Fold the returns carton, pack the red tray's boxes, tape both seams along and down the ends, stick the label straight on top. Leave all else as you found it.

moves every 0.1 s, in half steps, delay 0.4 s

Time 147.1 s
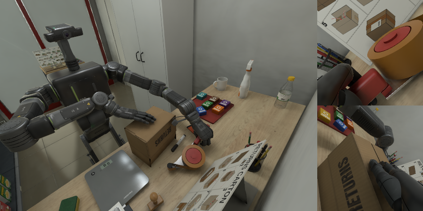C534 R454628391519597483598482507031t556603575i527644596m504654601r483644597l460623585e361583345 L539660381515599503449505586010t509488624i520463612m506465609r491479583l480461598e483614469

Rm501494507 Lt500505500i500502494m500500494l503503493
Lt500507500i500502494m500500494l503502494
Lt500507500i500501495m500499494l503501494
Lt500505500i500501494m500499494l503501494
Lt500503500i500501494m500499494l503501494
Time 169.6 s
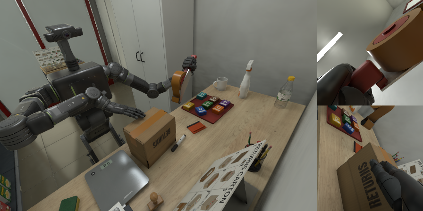C534 R441626402517597482599484506028t555604575i526642597m505651604r482645598l460623585e361579345 L545577451553474419572564527000t519439608i521460577m504467575r491471572l481471572e472638506

R555412474520488501500i500502498m497503498e492470501 L539494446524482531500
R568408464528486498500m493513490 L541502444525482533500
R567412456531486494500i500501499m492514489 L543510446525484533500e531440520
R563414445533486491500m494510491 L545518445523484531500e532438510
R552424436535484489500m497508492 L545524447523482531500e530438500
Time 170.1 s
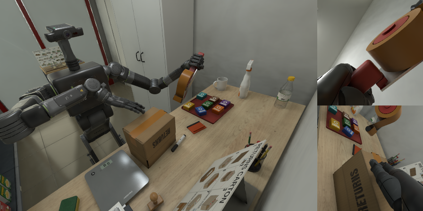C534 R447612400513599488599488510020t555604575i527642598m514635618r482645598l460623585e361571346 L554576439566504425552569550000t519439608i521460577m504467575r491471572l481471572e477630512

R536438426537484487500 L543530446521482533500e528444486
R519456417536484485500m499503497 L541534446521480533500e527448474
R499480407534484481500 L539544444519480534500e525456462
R482502402531482479500 L535552445519480534500e520464455
R466526400529482478500 L530560443519480534500e517472445
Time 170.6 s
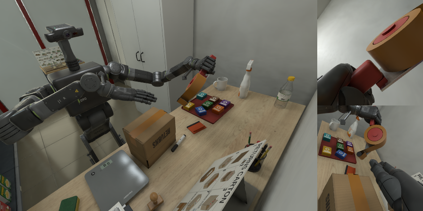C534 R461593388518597518596479518030t555604575i527643597m505653603r482645598l460623585e360575345 L566583426571535438527567569000t519439608i521460577m504467575r491471572l481471572e484616513

R453544406523482477500 L523566444517480534500e514480440
R442562415517484475500 L512576444515478534500
R437574426513484474500 L502584445513478535500
R437586438507484475500 L491590447513478533500
R441594450503482475500 L479596450510478531500
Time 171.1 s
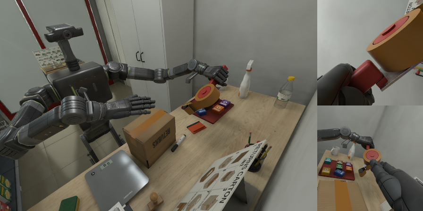C534 R458595366529585544588458523030t555604575i527643597m504653602r482645598l460623585e351593341 L575598413567561457499558581000t519439608i521460577m504467575r491471572l481471572e489608502

R444600463497482476500 L465596454506478529500
R448606477492480475500 L456596460504478528500
R456610492488480473500e483560525 L447592465501480524500
R465612507484478474500e491554525 L437592470499482522500
R477608523480478474500e502548526 L432588475497482521500
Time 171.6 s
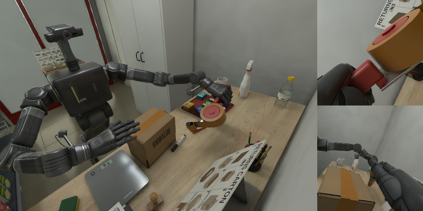C534 R443617351540575553572439533030t555604575i527643597m504653602r482645598l460623585e340614344 L571624401554581477469545584000t519439608i521460577m504467575r491471572l481471572e488611490

R488592530481480478500e510542525 L437586481496484517500
R495554523488488486500 L460584487497490510500
L483580496
R498498500 L496562501
L496540501
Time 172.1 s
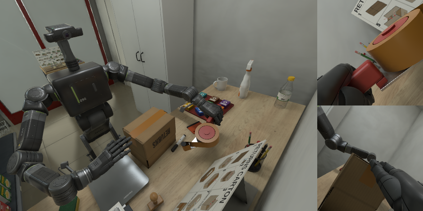C534 R438641353546573551553432550030t555604575i527643597m504653602r482645598l460623585e338627350 L559645395545588484452539579000t519439608i521460577m504467575r491471572l481471572e483623487

hold
L496500501
hold
hold
hold
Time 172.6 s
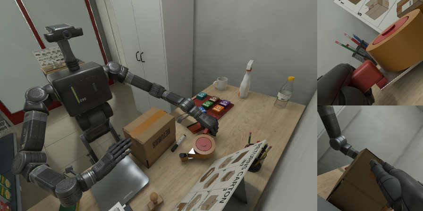C534 R438643354547573550550431553030t555604575i527643597m504653602r482645598l460623585e338628351 L557659394544588484450538578000t519439608i521460577m504467574r491471572l481471572e480628486

hold
L496494501
L494494501
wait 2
L496494501498500500500
hold
Lt506482487i499503501m500501505r500501504l502500503
Lt502515508i500501506m501496512r499496512l500494511
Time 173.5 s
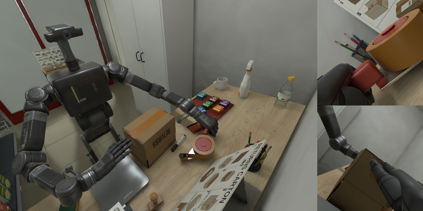C534 R438643354547573550550431553030t555604575i527643597m504653602r482645598l460623585e338628351 L556659394544588484450539578000t519439608i521459577m504467574r491471572l481471572e480628486

Lt502528509i501495510m501496512r499496512l498495511
Lt500533509i501495510m500494513r498494513l498493511
Lt500536507i500493510m500493512r499493512l498492510
Lt501532505i499492510m500492512r499492512l498491509
Lt502519503i499491509m500491511r500490511l500489509
L498500500t502508502i500490509m500489511r500489511l498489508
L498498500t497501501i500489508m500488510r500488510l496490507
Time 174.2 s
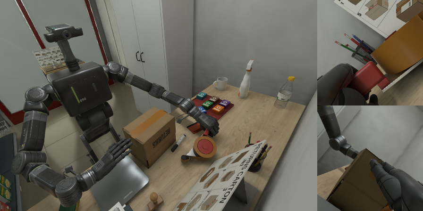C534 R438643354547573550550431553030t555604575i527643597m504653602r482645598l460623585e338628351 L556658394544588484450539578000t520473619i522455589m505462592r489465590l477464588e480628486

L498498500t498498502i500492507m500487510r500487509l496488506
L498500500502500498500t498496501i500496505m500486508r499486508l497487505
Lt500496501i500499505m500485508r499485507l498489504
Lt499496500i500499504m500488506r499486506l500493503
Li500498504m500492505r499489505l501495502
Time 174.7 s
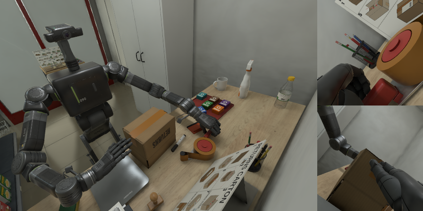C534 R438643354547573550550431553030t555604575i527643597m504653602r482645598l460623585e338628351 L556658394544588484450539578034t521493623i521442603m505446608r489450606l475449599e480628486

L498498502i500497504m500495504r500493504l501496502
Rt502500500i500499501 Lt500499500i500497504m500496504r500495503l500496502
Rt516486508i499493508m500496504r500499501 Li500496504m500496504r500495503l500496502
Rt522459526i497482517m500486512r501491508l502498503 Li500496504m500496504r500495503l499496502
Rt506429542i495474521m500470519r503480516l504495506 Li500496504m500496503r500495503l499496502
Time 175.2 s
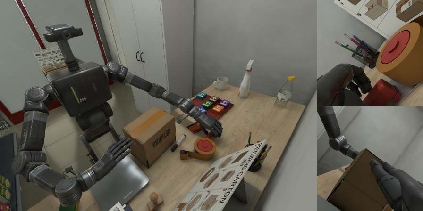C534 R438643354547573550550431553030t555604575i527643597m504653602r482645598l460623585e338628351 L556659394544588484451539578041t520489624i521438610m505428619r488429617l473435605e480628486

Rt466411543i496474518m500463517r504475517l508489512 Li500496504l499495501
Rt444422526i497480511m500471511r504477514l510483515 Li500496503l499495501
Rt454451507i499488505m500482504r502483508l508487511 Li500495503l499495501
Rt477476497r501488505 Li500495503l500496501
Rt488492497i500498501 Li500495503l500496500
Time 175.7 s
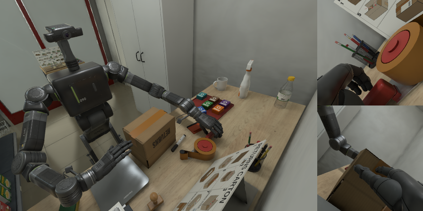C534 R438643354547573550550431553059t575553608i523622616m504631619r484631610l463620589e338628351 L556659394544588484451539578047t520488624i521431617m505421625r488421622l472428609e480629486

Li500495502l500497500
Rt495499500l501499501 Li500495502
hold
hold
Rl500501500 L498464500t498499500i500499502m499498500r499498499l502497499
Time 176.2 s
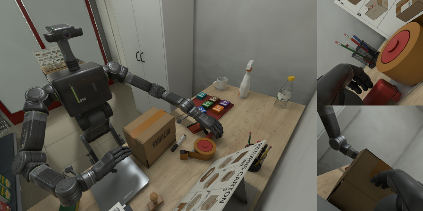C534 R438643354547573550550431553096t518489623i521607624m504607625r487608621l471604602e338628351 L556659394544588484451539578051t520488624i521424622m505421626r488420622l471420610e480629486

L496432501500502502500t494505500i500494502m499493500r499492499l502492499
R498498500498498500500 L484412504500512512500t495511500i500489501m499487500r500487500l502488498
L469424512501522524500t496518500i500485500m500484500r500485500l500487497
L460432518498530529500t499518499i500484500m500483500r500484500l500487495
L457440522496532529500t501514498i500489499m500485499r500486500l500489495
